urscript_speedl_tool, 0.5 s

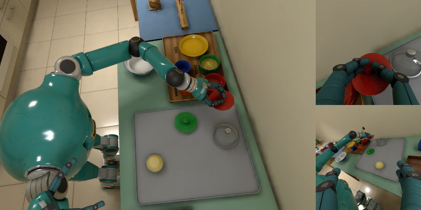R -277 637 81, 61 50 62, 54 31 -78, 126, tips 0 -75 146, 12 74 147, -12 74 147. L 192 827 451, 83 55 -11, -31 29 -91, 9, tips 0 15 145, 12 -5 143, -12 -17 147. Base. Camera 1761, -9 88 46, 100 10 0

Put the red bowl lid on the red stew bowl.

speedl(in_tool([0.000, 0.000, 0.000, 0.00, 0.00, 0.00]), a=5) # right
rq_move(0) # right
set_thumb([0.000, 0.000, 0.000]) # right
set_index([0.000, 0.000, 0.000]) # right
set_middle([0.000, 0.000, 0.000]) # right
speedl(in_tool([-0.113, -0.175, -0.018, 0.19, -0.07, -0.14]), a=5) # left
rq_move(255) # left
set_thumb([0.000, 0.000, 0.000]) # left
set_index([0.000, 0.000, 0.000]) # left
set_middle([0.000, 0.000, 0.000]) # left
set_base([0.000, 0.000, 0.000])
